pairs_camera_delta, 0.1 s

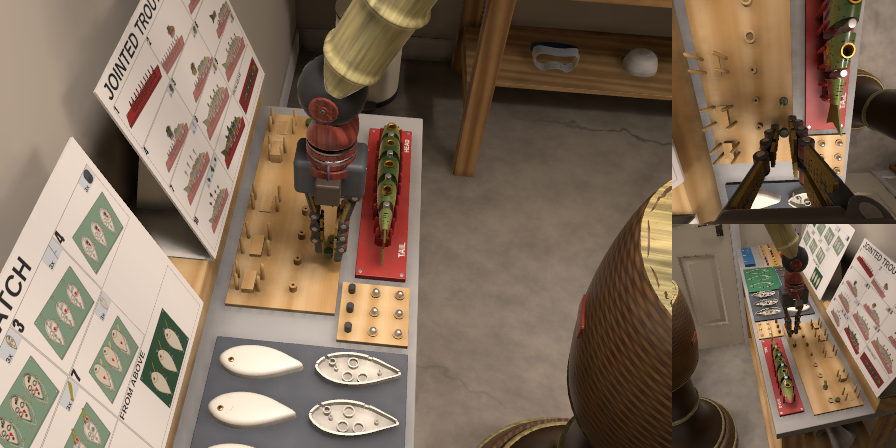R -10 25 1026, -2 65 76, 99 9 -5, 14. Base. Camera 852, 2 -65 -76

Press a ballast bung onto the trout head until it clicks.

position x=+17 y=-46 z=+9 rotation rx=+0.0 ry=+0.1 rz=+0.0 grip=-6 | base forward=+0 left=+0 turn_left=+0.0
